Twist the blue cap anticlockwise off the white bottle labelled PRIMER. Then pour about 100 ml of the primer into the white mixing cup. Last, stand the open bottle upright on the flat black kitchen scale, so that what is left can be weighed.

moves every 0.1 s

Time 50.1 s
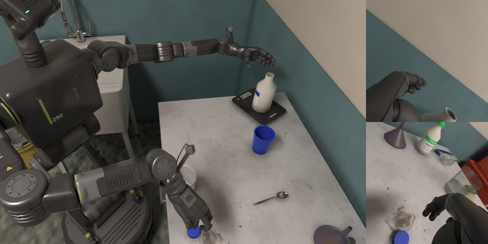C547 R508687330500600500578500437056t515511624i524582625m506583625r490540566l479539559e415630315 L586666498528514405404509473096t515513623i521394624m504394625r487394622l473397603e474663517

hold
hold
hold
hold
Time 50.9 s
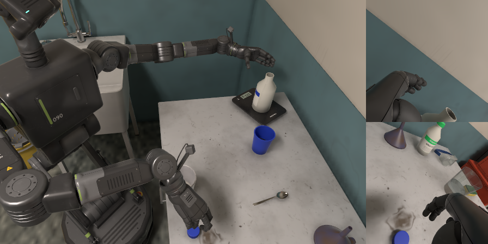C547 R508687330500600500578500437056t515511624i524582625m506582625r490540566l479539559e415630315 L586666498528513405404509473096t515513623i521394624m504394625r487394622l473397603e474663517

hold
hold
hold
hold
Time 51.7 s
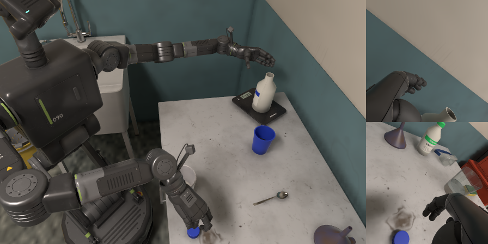C547 R508687330500600500578500437056t515511624i524582625m506582625r490540566l479539559e415630315 L586666498528513405404509473096t515513623i521394624m504394625r487394622l473397603e474663517

done
